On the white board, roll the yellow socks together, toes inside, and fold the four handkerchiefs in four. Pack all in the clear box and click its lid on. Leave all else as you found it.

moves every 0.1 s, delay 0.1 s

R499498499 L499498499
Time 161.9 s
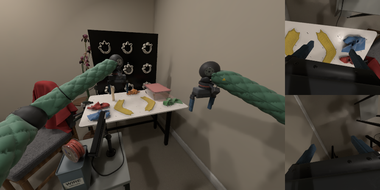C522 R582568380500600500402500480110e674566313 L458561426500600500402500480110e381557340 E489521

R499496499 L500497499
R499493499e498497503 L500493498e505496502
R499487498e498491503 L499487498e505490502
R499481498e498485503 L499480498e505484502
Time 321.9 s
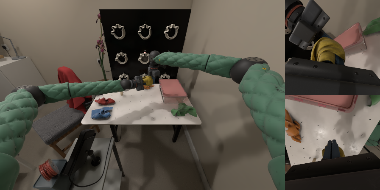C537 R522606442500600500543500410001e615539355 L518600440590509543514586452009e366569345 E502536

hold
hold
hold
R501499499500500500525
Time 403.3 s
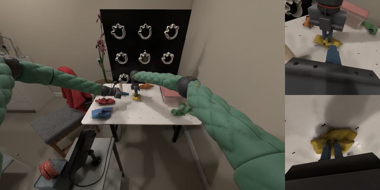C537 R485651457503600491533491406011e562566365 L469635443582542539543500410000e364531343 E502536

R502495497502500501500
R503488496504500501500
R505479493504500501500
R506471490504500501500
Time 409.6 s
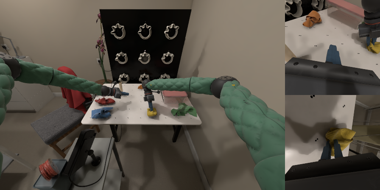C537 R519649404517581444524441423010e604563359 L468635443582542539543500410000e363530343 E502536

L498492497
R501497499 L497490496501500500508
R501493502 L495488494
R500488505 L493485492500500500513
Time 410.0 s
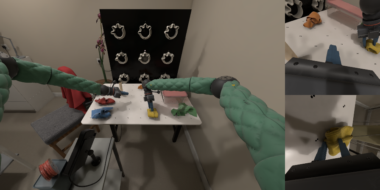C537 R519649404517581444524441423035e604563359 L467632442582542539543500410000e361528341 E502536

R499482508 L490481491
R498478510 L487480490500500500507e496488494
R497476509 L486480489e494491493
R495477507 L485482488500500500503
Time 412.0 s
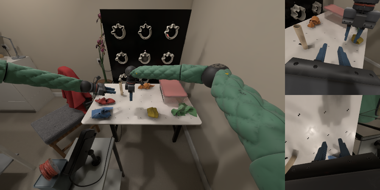C537 R477626415494598480515481403035e590550364 L445615426583542536540500408034e342517319 E502536

hold
hold
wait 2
R501498498 L500498501498498499500
L499498503496495498500
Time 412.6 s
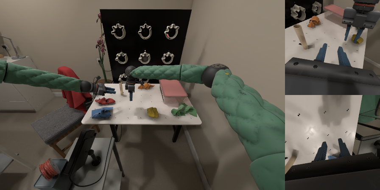C537 R477626414494598480515481403035e590550363 L445615426583542536540499409034e342517319 E502536

L498499506492490497500e503508507
L497499508489486496500e502509506
L496500511486482494500e501510505
R501499499 L493501512483479492500e500512504
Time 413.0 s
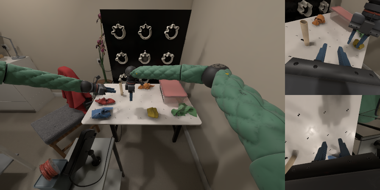C537 R477626414494598480515481403035e590550364 L443615430578543545556483419034e341519318 E502536

L491502513480475490500e499514504
L488504512477472488500e498512502
L485506510474469486500e498513502
L482508508472467485500e498514502
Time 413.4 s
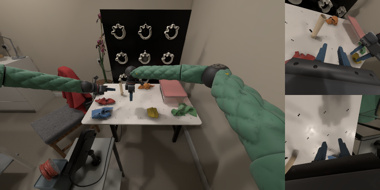C537 R477626414494598480515481403035e590550363 L438618435566548558575451455034e338523316 E502536

L480508507470463484500e498511501
Re492502502 L478509503469461483500e498511501
L477511497468460483500e498512501
L475510492468461484500
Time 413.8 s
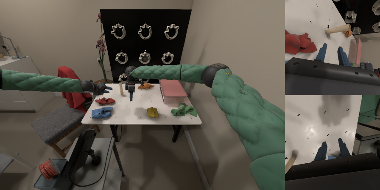C537 R477626414494598480515481403035e590549363 L429622437546561564566428522034e334528313 E502536

L472512488469461487500
L470511485471464490500e499506500
L468512479472467493500e497512499
L468512474473469494500e495512496
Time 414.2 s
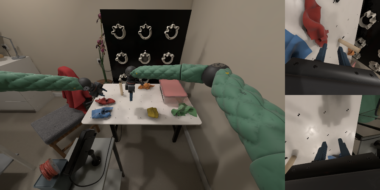C537 R477627414494598480515481403035e590549364 L414628430524583550523445580034e331531309 E502536

L473509471474472496500e497509498
L477506469476474497500e498509499
L482502469478477497500e498508499
L485501469479480498500e498508499
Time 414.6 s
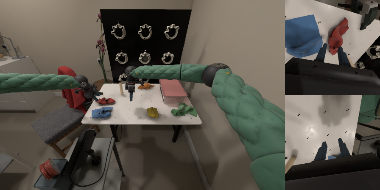C537 R478626414494598480515481403035e590549364 L406631419515594530491471595034e328534305 E502536

L487499471481483498500e501508503
L490498474484486499500e501507503
L493496479487489499500e501506503
L496497483490492500500
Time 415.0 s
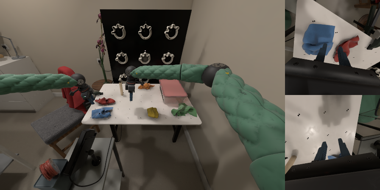C537 R478626414494598480515481403035e590549364 L401631409514599510471494595034e326536303 E502536

L497497489493494500500
L499497494
L500498497
hold
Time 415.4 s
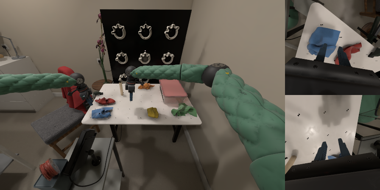C537 R478626414494598480515481403035e590549364 L400630406513599505465500594034e326536302 E502536

hold
hold
R494501499502501501500 L501499499
R486503499504502502500 L500501499
R475507498504503502500 L500505498
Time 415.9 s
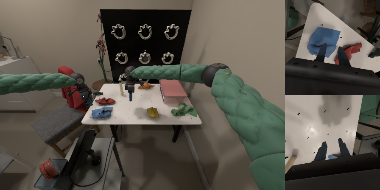C537 R475627414493598482514483402035e589549364 L400631406513599505466500594034e326537302 E502536

R465510498504504502500 L499508498
R456514498505503503500 L499510498
R451515498505503503500 L498510498
R449516498505503503500 L499511498
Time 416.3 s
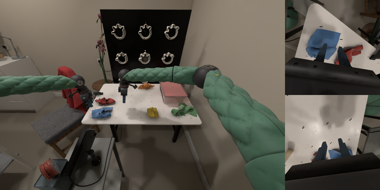C537 R458633414489599489509490401035e577553366 L400636405513599505466500594034e326538303 E502536

R450516497505503503500 L499511498
R455514497505503503500 L500510498
R460512497505504503500 L500508498
R470508498505504503500 L500505498
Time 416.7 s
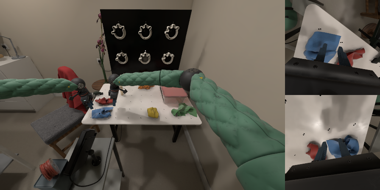C537 R439640413485599495505496400035e562557366 L399640405513599505466500594034e326540303 E502536

R480505499504503502500 L500503499
R491501500503502502500 L501500499
hold
hold
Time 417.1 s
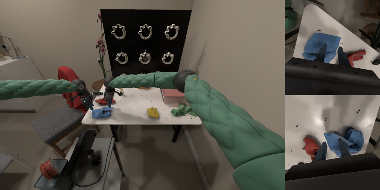C537 R434642414483598500502500400035e558558366 L399642405513599505466500594034e327540303 E502536

hold
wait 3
R500498499
hold
hold
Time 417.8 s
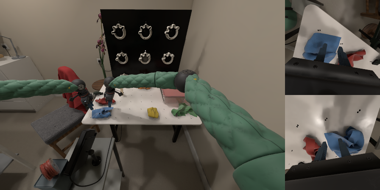C537 R433642414482598500502500400035e558558366 L399642405513599505466500594034e326541303 E502536

hold
R500507499500500500497 L501507499
R499515500 L501515499
R498522500 L501522499
R498522500 L500522499
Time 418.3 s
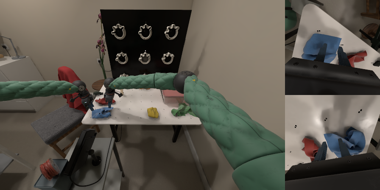C537 R433646414482598500502500400032e556561366 L399646405513599505466500594034e327542305 E502536

R499518499 L501518498e508506513
R500510499 L501510499e506504510
R501504499 L501503499e507504511
R501502498 L501502498
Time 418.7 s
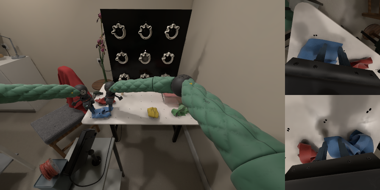C537 R432653414482598500502500400032e555565365 L399654405513599505466500594034e328544306 E502536

hold
R501500499500500500497
hold
hold
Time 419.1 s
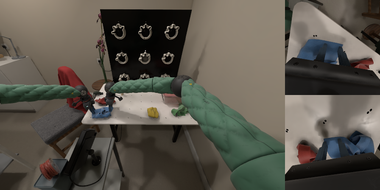C537 R432653414483598500502500400030e555565366 L399653405513599505466500594034e328544307 E502536

hold
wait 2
R501500499500500500495 L500499499500500500494
hold
hold
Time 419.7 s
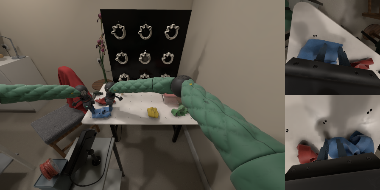C537 R432653414483598500502500400025e555565366 L399653405513599505466500594034e328544307 E502536

L501499499
hold
hold
R501500499500500500495 L501499499500500500494
hold
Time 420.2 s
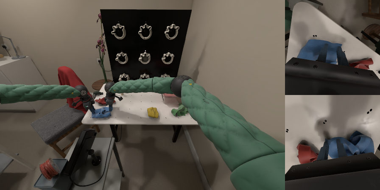C537 R432653414483598499502500400025e555565366 L399653405513599505466500594022e328544307 E502536

hold
hold
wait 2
R501500499500500500494 L501499499500500500494
hold
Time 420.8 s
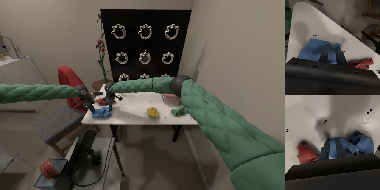C537 R432653414483598499502500400014e555565366 L399653405513599505466500594022e328544307 E502536

hold
hold
R501500499500500500495 L501499498500500500494
hold
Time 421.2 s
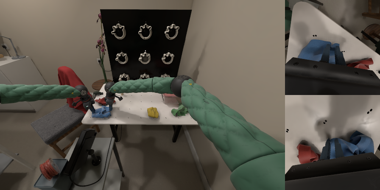C537 R432653414483599499502500400010e554565366 L399653405513599505466500594011e328544307 E502536

hold
L500499499
R501500498500500500497 L500499499500500501497
R501500498500500500497
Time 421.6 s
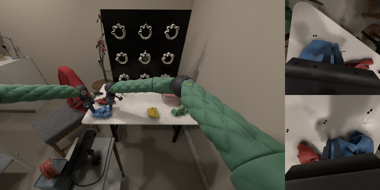C537 R432653414483599499502500400004e555565366 L399653405513599505466500594005e328544307 E502536

R501500498500500500504
hold
R500500499500500500495 L501499499500500500497
hold
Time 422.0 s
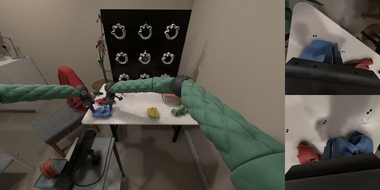C537 R432653414483599499502500400006e554565366 L399653405513599505466500594002e328544307 E502536

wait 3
L501499499500500500504
R501497498 L501497499
R501492498 L501492498
R501485499 L501485498
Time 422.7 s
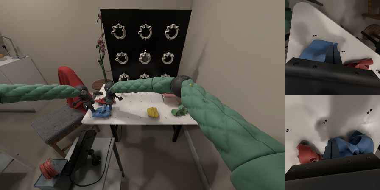C537 R432653414483599499502500400002e555564365 L399653405513599504466500594002e328543307 E502536

R501478499 L501478499
R501477499 L501477499
R501480498 L501480499
R501488498 L501487499
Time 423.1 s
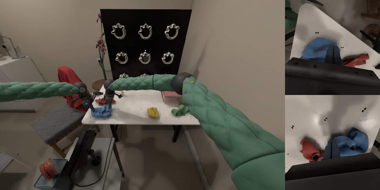C537 R432645414483599499502500400002e556560366 L399646405513599505466500594002e327541305 E502536

hold
R501498500
hold
hold
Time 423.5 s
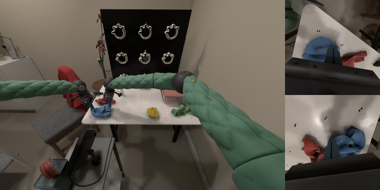C537 R432643414483599499502499400002e556559366 L399644405513599504466500594002e327541304 E502536

hold
R502491498501497500500 L501491498500502500500
R503482497501495499500 L501482497500504500500
R504470496500493499500 L501470496500504500500e500492499
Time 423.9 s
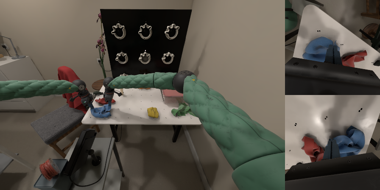C537 R433641413483599499505500400002e557557366 L399641405513599504468500595002e326540303 E502536

R506460495500493499500 L500460495500505500500e499490497
R507453494500493499500 L501452496500505500500e499487496
R508449494500493499500 L501449495500505500500
R508450495500493499500 L501449495500505500500
